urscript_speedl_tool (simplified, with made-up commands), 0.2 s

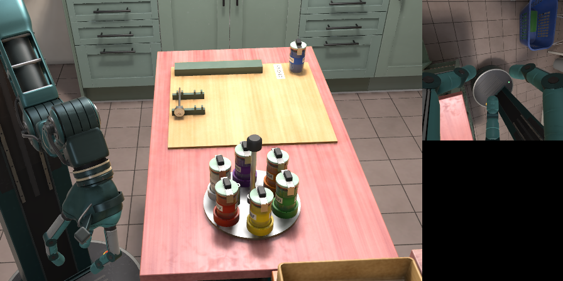R -236 701 585, -32 93 -15, -82 -19 54, 53, tips 0 -35 152, 30 17 153, -30 18 152. Base. Camera 962, -1 61 79, 100 2 0

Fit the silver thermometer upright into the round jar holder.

speedl(in_tool([0.005, -0.014, 0.002, -0.01, 0.00, -0.01]), a=5)
rq_move(162)
set_thumb([0.000, 0.000, 0.000])
set_index([0.000, 0.000, 0.000])
set_middle([0.000, 0.000, 0.000])
set_base([0.095, 0.002, 0.18])
